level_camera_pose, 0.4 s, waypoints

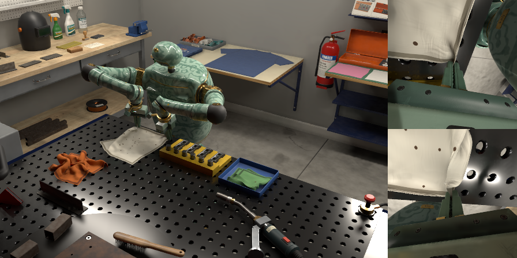R -290 993 1926, 0 98 21, -98 -4 19, 3. L -115 1001 1807, 15 96 23, 54 -27 80, 2. Base. Camera 1026, 0 47 88, 100 -1 0
R427748732500598521402496519003 L471750702515596523554473580002 B500500500

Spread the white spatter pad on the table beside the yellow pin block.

R427748732500598521402496519025 L471750702515596523554473580000
